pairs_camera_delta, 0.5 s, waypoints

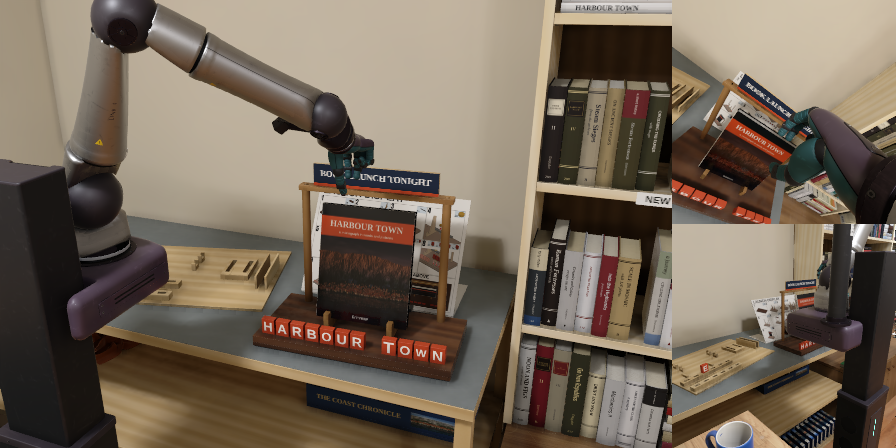R 24 -88 1318, 10 80 59, 32 -59 74, 45, tips 15 17 124, 24 77 125, 6 77 125, -10 40 66, -22 39 60. Base. Camera 802, -1 -93 -36

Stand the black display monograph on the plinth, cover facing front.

position x=-31 y=-11 z=-93 rotation rx=-6.1 ry=-1.1 rz=+1.9 grip=-1 thumb thumb_x=+0 thumb_y=+0 thumb_z=+0 index index_x=+0 index_y=+1 index_z=+0 middle middle_x=+0 middle_y=-1 middle_z=-1 ring ring_x=+0 ring_y=-1 ring_z=+0 little little_x=+0 little_y=+0 little_z=+0
